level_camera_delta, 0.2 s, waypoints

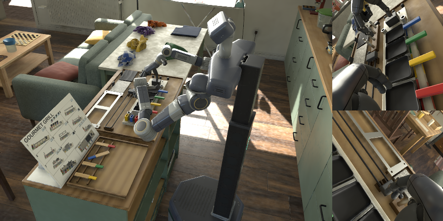R -81 1023 1803, 1 100 -1, -99 1 -16, 76, tips 15 1 125, 23 92 126, 6 92 125, -10 40 66, -21 39 59. L -122 1034 1545, -5 100 2, 8 2 -100, 52, tips 15 -13 124, 23 -80 125, 6 -80 125, -10 -40 65, -22 -40 58. Base. Camera 1154, 2 58 82, 100 -3 0

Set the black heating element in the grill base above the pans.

R453514503500518501500t500500500i500500500m500500500r500500500l500500500 L479502494500482499501t500500500i500500500m500500500r500500500l501500500 B500500500
